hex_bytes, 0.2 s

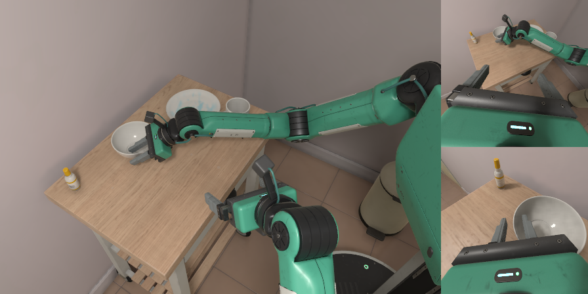R -260 807 644, -83 54 -13, -24 -15 96, 34. L 36 565 364, -40 58 71, 90 13 41, 110. Camera 1743, 0 77 64, 100 0 0

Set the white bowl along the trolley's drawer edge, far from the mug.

7D87F58537FD8157FFFFB7FF8007FF800800800000
